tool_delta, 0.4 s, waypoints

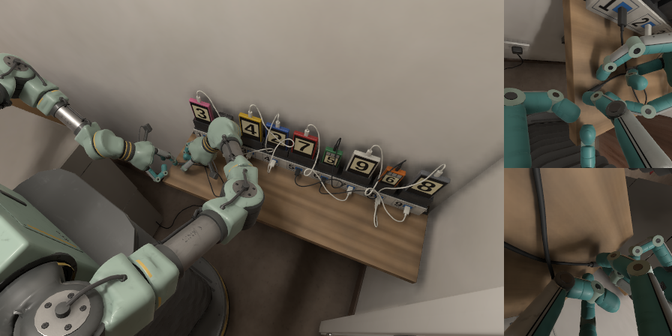R -262 892 508, -63 78 3, -78 -63 4, 31, tips 0 28 102, 18 10 147, -18 10 147. L -314 887 508, 66 73 14, 72 -68 15, 10, tips 0 0 147, 16 -10 108, -17 -10 109. Base. Camera 1705, -4 88 48, 100 5 0

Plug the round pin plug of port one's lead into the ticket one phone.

R500500500t500500500i500500500m500501500 L501495501500500500499t500500499i500500501m500500500 B500500500
